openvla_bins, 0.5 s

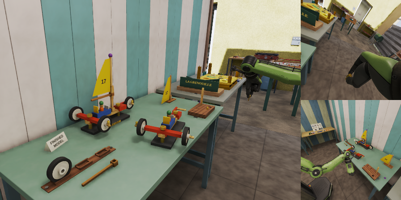R 581 -28 1155, -1 94 34, 80 -19 56, 2, tips 16 35 123, 16 58 125, 7 45 63, -10 44 56. Base. Camera 493, 3 -95 -31

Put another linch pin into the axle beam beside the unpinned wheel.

128 128 128 128 128 128 0 128 128 128 128 128 128 128 128 128 128 128 128 128 128 188
